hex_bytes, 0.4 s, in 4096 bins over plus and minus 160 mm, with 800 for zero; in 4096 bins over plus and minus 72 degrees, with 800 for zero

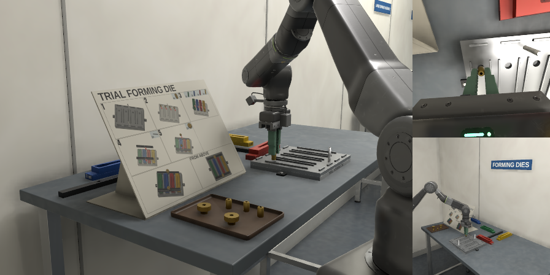R 201 301 1237, 0 100 0, 60 0 80, 12. Base. Camera 358, 0 21 98, 100 0 0

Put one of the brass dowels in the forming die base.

7FD7F081D800800800FFF800800800
